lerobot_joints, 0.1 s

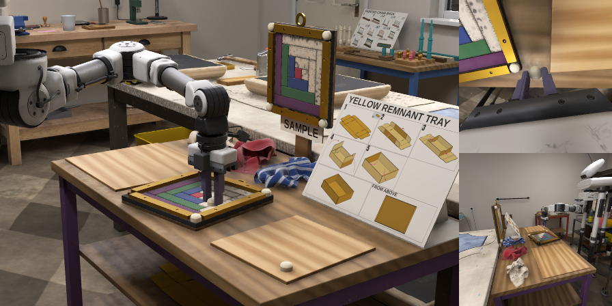R joints -48 97 95 121 87 82 74, 651 -89 92, 1 0 -100, 55 -84 1, 25. Torso joints 638. Base. Camera 297 -1573 642, 25 93 -28, 97 -25 0
{"j1.pos": -47.7, "j2.pos": 97.2, "j3.pos": 94.6, "j4.pos": 120.7, "j5.pos": 86.7, "j6.pos": 82.2, "j7.pos": 74.2, "grip.pos": 22, "t1.pos": 637.9, "forward.pos": 0.0, "left.pos": 0.0, "turn_left.pos": 0.0}

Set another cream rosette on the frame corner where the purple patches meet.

{"j1.pos": -57.1, "j2.pos": 97.7, "j3.pos": 94.2, "j4.pos": 126.0, "j5.pos": 86.2, "j6.pos": 81.9, "j7.pos": 78.8, "grip.pos": 0, "t1.pos": 637.9, "forward.pos": 0.0, "left.pos": 0.0, "turn_left.pos": 0.0}
